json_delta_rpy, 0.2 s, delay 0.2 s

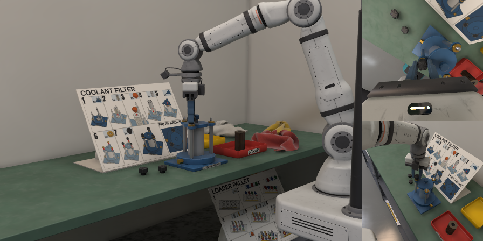R 474 234 171, 0 1 -100, 66 -75 -1, 25. Camera -603 1277 401, 72 -67 -16, -68 -73 -1

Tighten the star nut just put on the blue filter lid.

{"arm": {"rotation": {"roll": 0.0, "pitch": 0.0, "yaw": 17.4}, "grip": 0.37}}
